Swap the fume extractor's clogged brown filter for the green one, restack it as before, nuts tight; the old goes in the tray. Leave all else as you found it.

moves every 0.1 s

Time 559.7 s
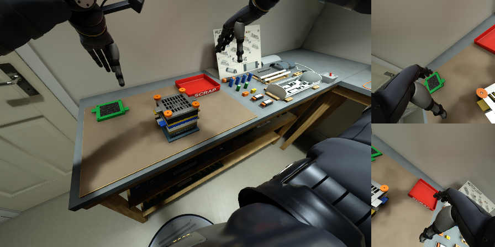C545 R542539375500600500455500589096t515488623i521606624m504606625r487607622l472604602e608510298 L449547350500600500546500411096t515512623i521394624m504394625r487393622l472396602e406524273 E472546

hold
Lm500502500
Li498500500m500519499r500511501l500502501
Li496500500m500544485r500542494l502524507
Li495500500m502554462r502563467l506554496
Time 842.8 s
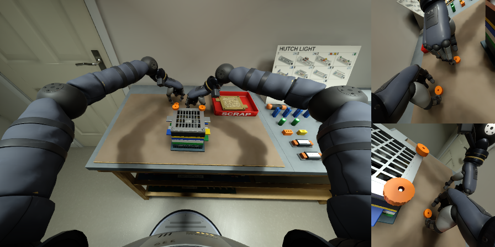C547 R515607370500600500405500530022t515521624i515573625m506543574r490540566l478539560e595552310 L490607388500600500408500462021t515479624i515428625m506457574r490460566l479461559e423553316 E500548

L500501500
hold
hold
hold
R499506501 L500505500
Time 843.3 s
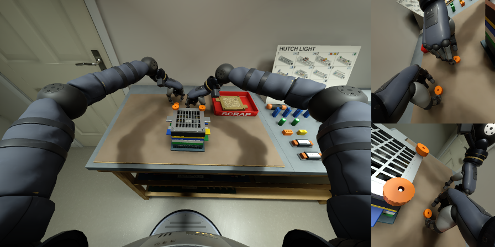C547 R515607370500600500405500530022t515521624i515573625m506543574r490540566l478539560e595552310 L490607388500600500408500462021t515479624i515428625m506457574r490460566l479461559e423553316 E500548

R498512501 L500511500
R499513501 L500513501
R499511500 L500511501
R500506500 L500506500
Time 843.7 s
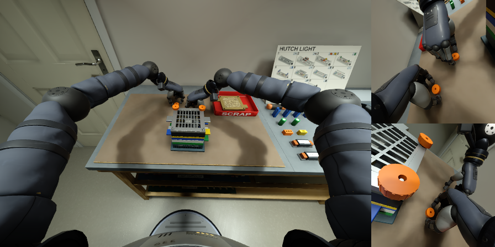C547 R514612370500600500405500530022t515521624i515573625m506543574r490540566l478539560e594554311 L490612388500600500408500462021t515479624i515428625m506457574r490460566l479461559e424556316 E500548

R500502499 L500502499
hold
hold
Rt500504500i500496500 Lt500496500i500503500
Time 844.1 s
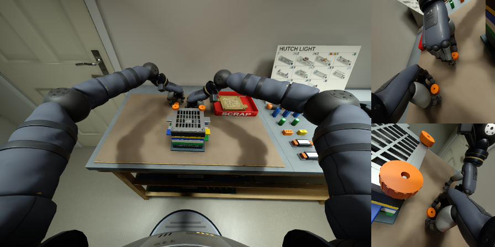C547 R514612370500600500405500530022t515521624i515573625m506543574r490540566l478539560e594555311 L490612388500600500408500462021t515479624i515428625m506457574r490460566l479461559e424556317 E500548

R500500500t500512500i500488500 Lt500488500i500511500
Rt500504500i500496500
Rt500501500i500498500 Lt500496499i500503499m500500499
Rt500501499i500496499 Lt501494498i501506498m500500497r500499498l500500498
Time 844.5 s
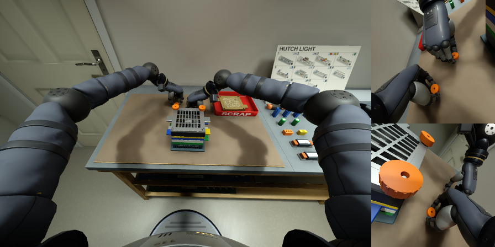C547 R514612370500600500405500530013t515527624i515566626m506544574r490540566l478539560e594555311 L490612388500600500408500462011t515471624i515434625m506457574r490460566l479461559e424556317 E500548

Rt501506498i501492498m500500499r500500499l500500499 Lt501490497i502510497r500500497
Rt501510498i502488497m500500497r500500497l501500497 Lm500500497r500500497l501500497
Rt501511498i502489497 L500499500t501490497m500500497r500500497
Rm500500497r500500497l501501497 Lt501489497m500500497r500500497l501499498
